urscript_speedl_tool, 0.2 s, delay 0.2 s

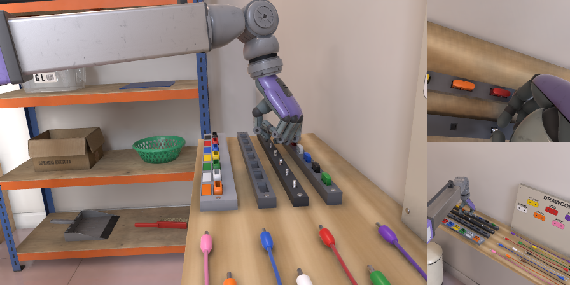R 100 190 635, -37 92 16, 81 40 -44, 0, tips 18 37 104, 19 58 103, 6 36 87, -8 31 78, -18 32 70. Base. Camera 212, -1 28 96, 100 5 0

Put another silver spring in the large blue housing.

speedl(in_tool([0.000, 0.001, 0.002, 0.00, 0.00, 0.00]), a=5)
rq_move(255)
set_thumb([0.000, 0.000, 0.000])
set_index([0.000, 0.000, 0.000])
set_middle([0.000, 0.000, 0.000])
set_ring([0.000, 0.000, 0.000])
set_little([0.000, 0.000, 0.000])
set_base([0.000, 0.000, 0.00])
